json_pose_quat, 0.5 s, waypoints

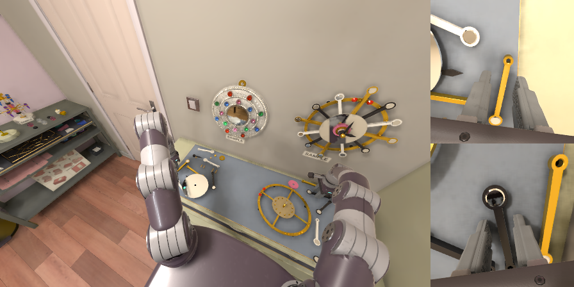R 604 -340 827, 4 -1 -100, 99 14 3, 30. L 387 478 881, 0 1 -100, 21 98 1, 30. Base. Camera 18 34 1607, 64 29 -71, 41 -91 0
{"right": {"position": [0.604, -0.340, 0.827], "rotation": [0.017, 0.655, 0.756, 0.008], "gripper": 0.030}, "left": {"position": [0.387, 0.478, 0.881], "rotation": [0.001, -0.105, -0.994, -0.003], "gripper": 0.030}, "base": [0.000, 0.000, 0.000]}

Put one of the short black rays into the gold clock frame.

{"right": {"position": [0.603, -0.340, 0.835], "gripper": 0.000}}
